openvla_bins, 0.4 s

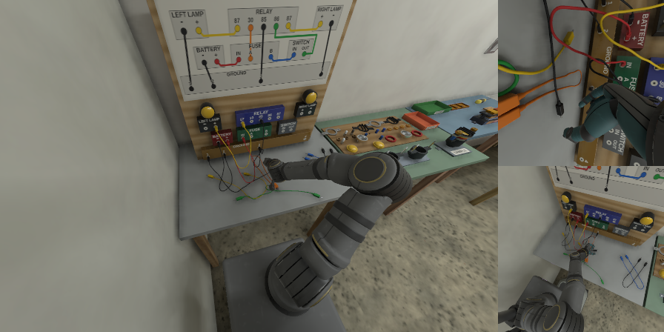R 126 -1 831, 51 14 85, -67 -55 49, 31, tips 12 10 104, 13 69 106, 5 37 62. Base. Head -15 48. Camera 669, 0 -67 -74

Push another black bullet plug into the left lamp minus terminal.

127 131 132 128 129 129 98 128 128 128 128 128 128 128 128 128 128 128 128 128 128
